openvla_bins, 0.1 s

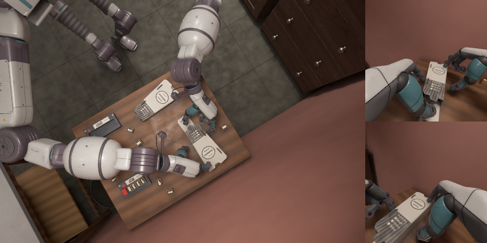R 58 142 941, 37 -15 92, 80 55 -23, 56, tips 21 6 153, 22 110 154, 9 54 93. L 62 19 961, -23 61 76, -93 -38 3, 54, tips 22 -8 153, 21 -110 155, 8 -54 93. Base. Camera 1002, 0 -8 -100

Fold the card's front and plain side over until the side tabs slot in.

128 128 126 141 123 127 119 128 128 128 128 128 128 128 128 128 126 124 125 138 134 128 105 128 126 128 128 129 128 128 128 128 128 128 128
